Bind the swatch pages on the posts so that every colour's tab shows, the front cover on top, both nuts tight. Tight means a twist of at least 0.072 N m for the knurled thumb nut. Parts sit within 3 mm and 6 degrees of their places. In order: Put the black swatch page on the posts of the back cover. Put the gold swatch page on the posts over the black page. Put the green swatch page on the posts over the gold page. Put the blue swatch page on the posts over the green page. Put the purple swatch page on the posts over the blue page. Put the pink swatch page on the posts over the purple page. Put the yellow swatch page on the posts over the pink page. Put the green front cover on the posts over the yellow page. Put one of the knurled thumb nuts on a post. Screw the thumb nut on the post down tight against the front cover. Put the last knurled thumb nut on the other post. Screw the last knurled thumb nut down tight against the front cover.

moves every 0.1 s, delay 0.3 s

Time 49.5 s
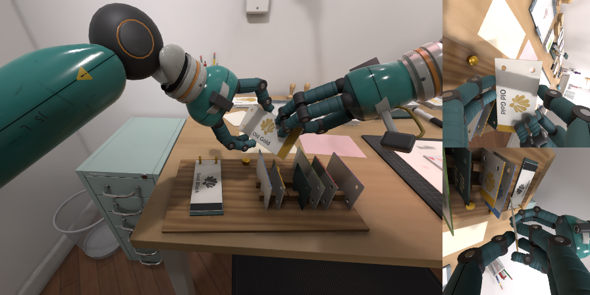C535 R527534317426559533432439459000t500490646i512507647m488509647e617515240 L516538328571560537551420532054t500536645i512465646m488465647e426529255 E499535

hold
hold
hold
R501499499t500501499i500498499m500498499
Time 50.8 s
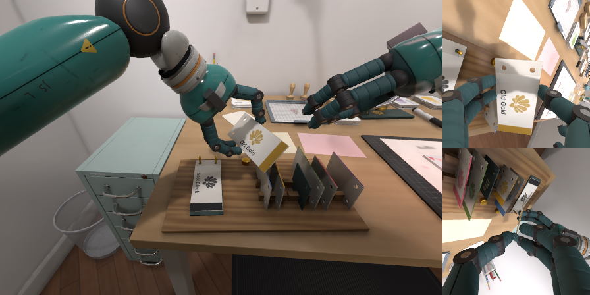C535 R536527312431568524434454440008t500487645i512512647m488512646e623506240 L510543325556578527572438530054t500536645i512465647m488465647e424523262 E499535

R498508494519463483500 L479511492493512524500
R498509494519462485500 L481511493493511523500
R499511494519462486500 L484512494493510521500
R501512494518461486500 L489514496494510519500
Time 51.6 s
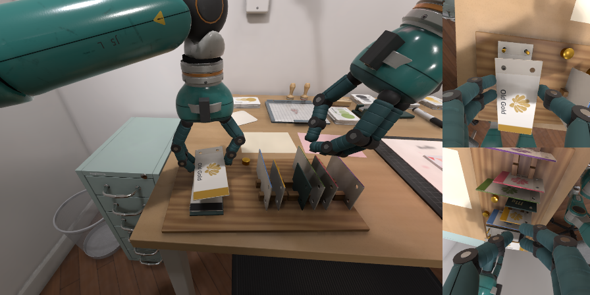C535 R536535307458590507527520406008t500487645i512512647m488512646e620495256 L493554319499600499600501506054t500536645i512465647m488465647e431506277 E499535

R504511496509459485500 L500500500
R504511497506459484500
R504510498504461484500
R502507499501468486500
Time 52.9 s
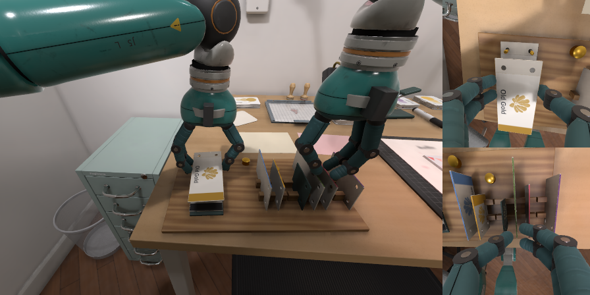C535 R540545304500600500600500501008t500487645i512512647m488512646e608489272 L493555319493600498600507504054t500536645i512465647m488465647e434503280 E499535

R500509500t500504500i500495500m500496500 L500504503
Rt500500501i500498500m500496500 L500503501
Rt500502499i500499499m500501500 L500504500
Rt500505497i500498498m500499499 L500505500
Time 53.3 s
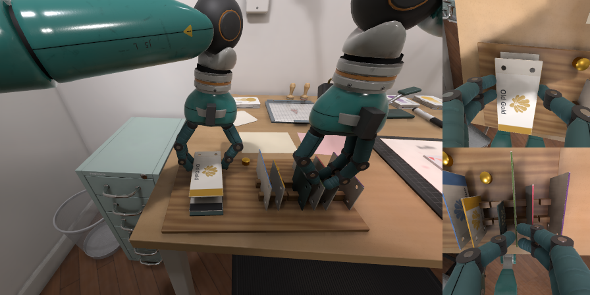C535 R540551304500600500600500501001t500491645i512508647m488509646e607492271 L492557323490599495599510503054t500536645i512465647m488465647e438501281 E499535

Ri500498499m500500499
Rt500506498i500497499m500498500
hold
hold
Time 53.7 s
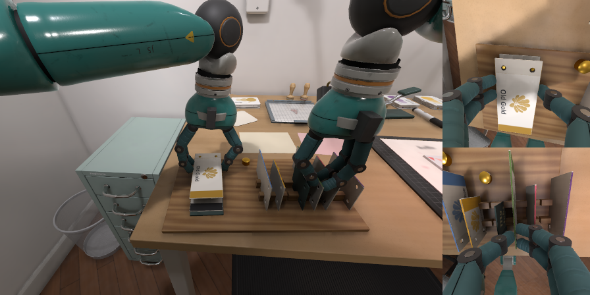C535 R540552305500600500600500501000t500491645i512507646m488507646e607492271 L492559323490599495599510503054t500536645i512465647m488465647e438501281 E499535

hold
hold
L500500501
hold
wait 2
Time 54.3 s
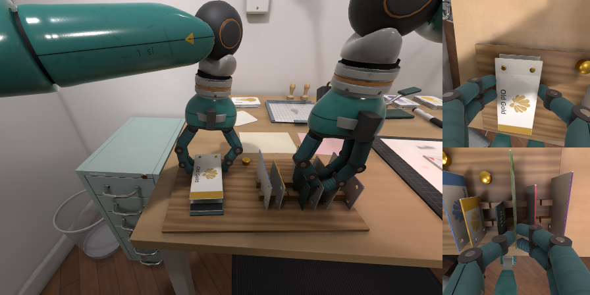C535 R540552305500600500600500501000t500491646i512507646m488507646e607492271 L492559323490599495599510503054t500536645i512465647m488465647e438501281 E499535

R501488500501501500500 L501500501
R501473500504504501500
R501459500513515506500 L501501500
R502455499520527512500 L500504500
R503465502515534520500 L500505500
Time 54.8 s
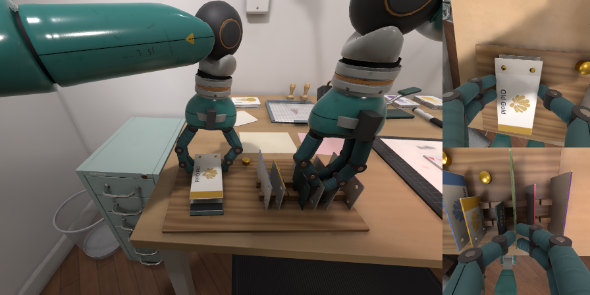C535 R540550304500600501600500500000t500491646i512507646m488507647e608492271 L492559324490599495599510503054t500536645i512465647m488465647e439501281 E499535

R503481508505536527500 L500506500t500497500i500502500m500503499
R502493515493534529500 Lt500499500i500501500m500501500
R501499520483532530500 Lt500501500i500499500m500499500
R498500524476530528500 L500500500t500502500i500498500m500498500
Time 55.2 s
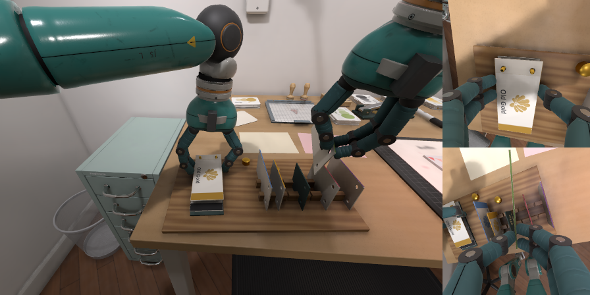C535 R541533305487596524593520468000t500492646i512507646m488507647e617487264 L492561324490599496599510503054t500536645i512465647m488465647e439502281 E499535

R495498526471528525500 L500497500t500504500i500497500m500496500
R491495528468527522500 L500489500501500499500t500504500i500496500m500496500
R489492528466527519500i500497499m500497498 L499481500504499496500i500496500m500496500
R486490527467526515500 L497476499511499488500
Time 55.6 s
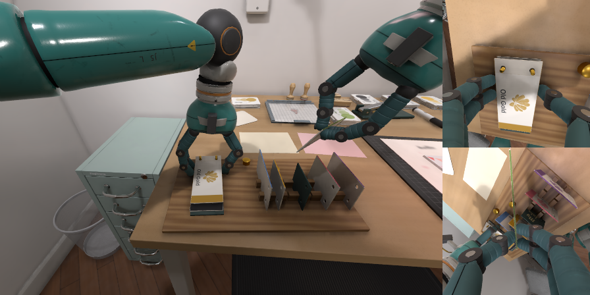C535 R540531314454588514545537419000t500492646i512507646m488507647e620493257 L493561324490599495599510503057t500538645i512463647m488464647e439502281 E499535

R483490525468525512500 L496475498517499481500
R478491524467526510500 L498473498521499476500e447519476
R474492524467530509500 L503471499524500473500e451523469
R468499521470534508500 L511473500525500471500e461526465
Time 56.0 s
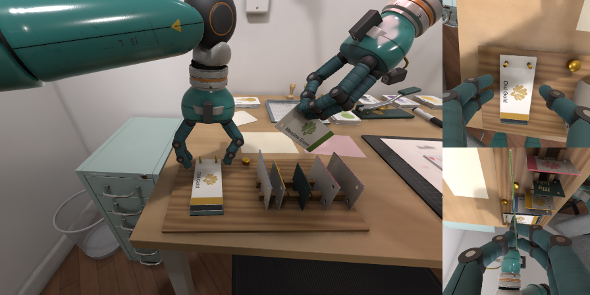C535 R535527325436576497507502400000t500492646i512507647m488507646e613496264 L492554324498600504600502505064t500541645i512460647m488460647e431502280 E499535

R463510514474536507500 L519478500524500471500
R466518506482532505500 L521484499522500474500
R474519501491524503500e498520488 L518487499518500479500
R484514498497514502500 L511492499512500487500
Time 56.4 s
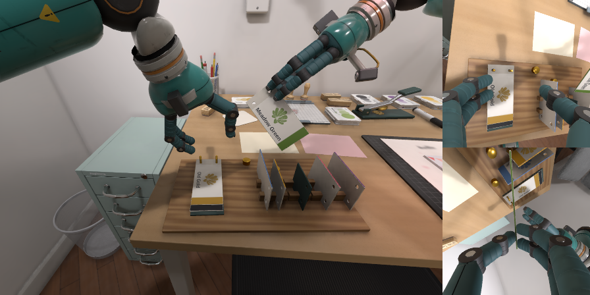C535 R523524335423563494469454417000t500492646i512507647m488507646e603498271 L495542324535586537593463499064t500541645i512460647m488460647e411511268 E499535

hold
L501500500
R501500501500500500500
hold
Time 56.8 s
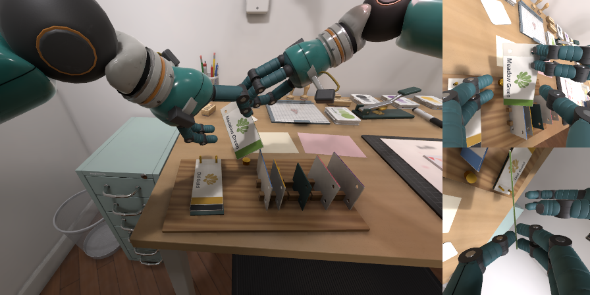C535 R512531336420559512446439442000t500492646i512507647m488507646e601505268 L502536324557560556578439485064t500541645i512459647m488460647e406521255 E499535

R500500500
L502502501
L506506506501499501500
L509509510502498502500
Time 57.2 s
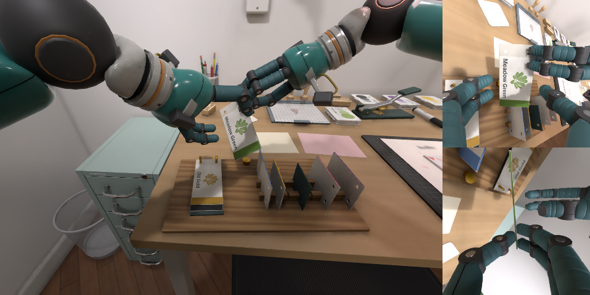C535 R511531336420559513446439443000t500492646i512507647m488507646e601505268 L502535324558559557577438485064t500541645i512459647m488460647e406522254 E499535

L509510510
L507508508
L504505505
L502503502t500495501i500505500m500505500
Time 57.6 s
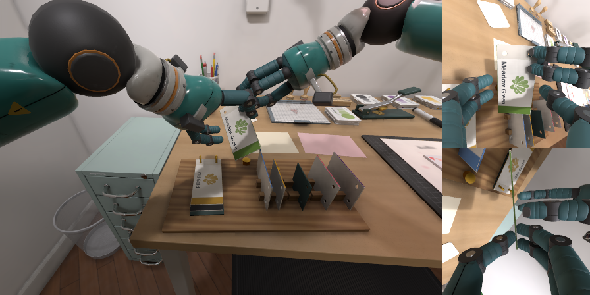C535 R511531336420559513446439443000t500492646i512507647m488507646e601505268 L505539328556559559579440485064t500541645i512459647m488460647e411523256 E499535

L501501501
L501501501i500505500m500505500
Lt500495500i500505500m500505500
Lt500499500i500505500m500505500
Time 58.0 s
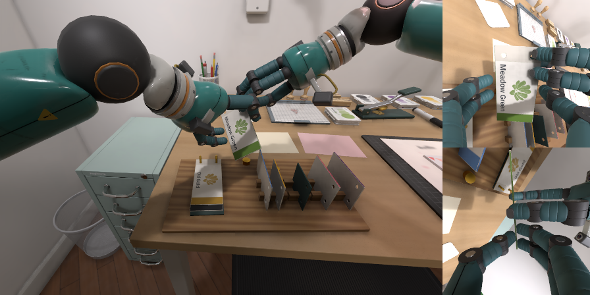C535 R511531336420559513446439443000t500492646i512507647m488507646e601505268 L507540329556559559579440485061t500539645i512461647m488461647e412523256 E499535

Li500501500m500501500
Lt500495499i500503499m500503499
Rt500503498i500498499m500498499 Lt500494499
Rt500501500i500499500m500499500 Lt500494499
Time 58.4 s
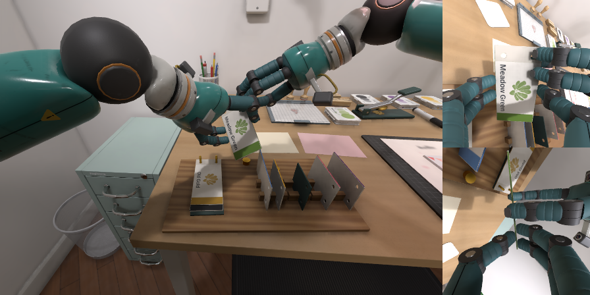C535 R511531336420559513446439443000t500492646i512507647m488508646e601505268 L507540329556559559579440485055t500537646i512465647m488465647e412523256 E499535

Rt500499500i500501500m500501500
Rt500498500i500503500m500503500 Lm500504500
Rt500496500i500504500m500504500 Li500504500
Rt500494500i500506500m500505500
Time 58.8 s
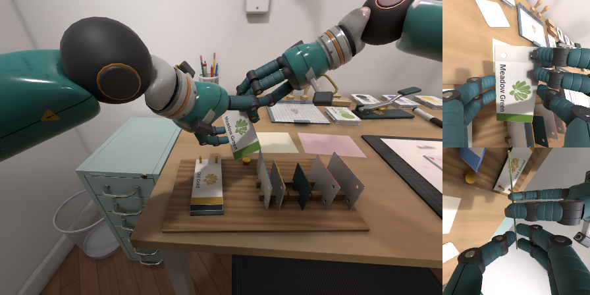C535 R511531336420559513446439443000t500491646i512507647m488508646e601505268 L507540329556559559579440485055t500536646i512465646m488464647e412523256 E499535

hold
Rt500497500
hold
hold
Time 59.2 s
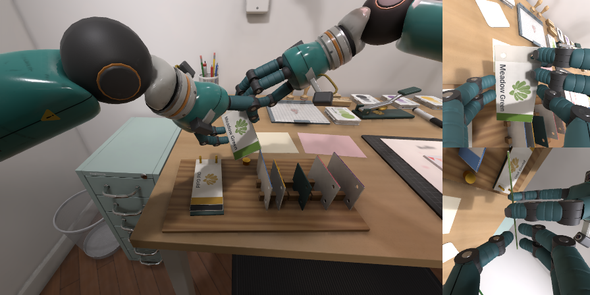C535 R511531336420559512446439443008t500486646i512512647m488512646e601505268 L507540329556559559579440485055t500536646i512465647m488465647e412523256 E499535

R502498499501499499500t500502499i500499499
R510493498503496497500t500505498i500496499m500497499
R517490494507491493500t500501500i500499500m500501500 L498501498498500502500
R518496486516481487500t500503499i500498499m500498499 L495504495493500507500
R515506478524471482500t500503499i500498499 L492507491488500512500
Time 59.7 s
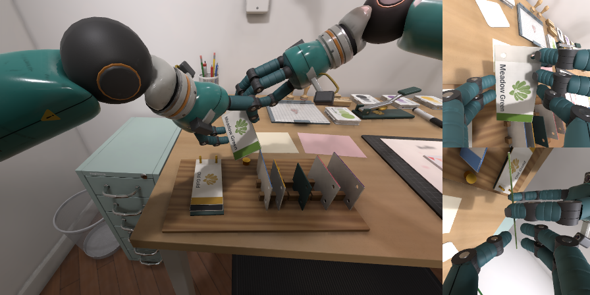C535 R512531336421560512446440441011t500485645i512513646m488514646e601505268 L507540329556559559579440485055t500536646i512465647m488465647e412523256 E499535

R511514472527467481500m500498500 L489510489484500515500
R508518468527466482500i500499500 L488510489483501516500
R506520466526464483500m500499500 L488509488484501517500
R503519467524464483500t500497502i500502502m500501501 L489508488484501517500
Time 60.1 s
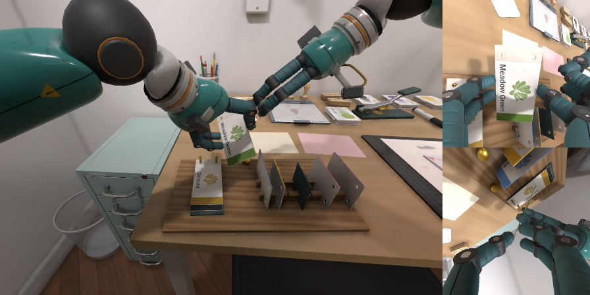C535 R520532327434575506465476410004t500490644i512511645m488512645e607498267 L503544326546575548587451494055t500536646i512465647m488465647e413518262 E499535

R500517470523462484500i500502501m500501501 L489508488483501516500
R499513473521461484500 L489509488484501516500
R498509478518460484500 L490509489485501515500
R496505482515459483500t500499500 L491509491485500514500
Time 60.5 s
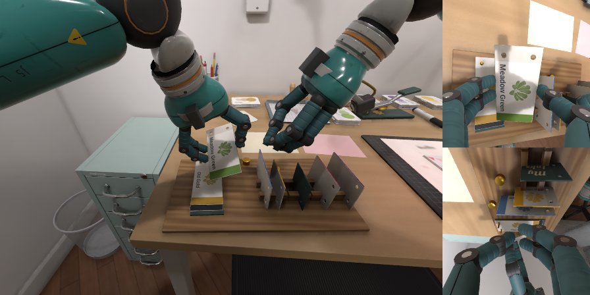C535 R522540315450586506510513401005t500489645i512511646m488512646e611497265 L498547321528591530596470502055t500536646i512465647m488465647e417513269 E499535

R494502487512458483500 L494511495486500514500
R494500492509457483500 L496511498488501512500
R494500496506457483500 L498506499493501507500
R495501499503460483500
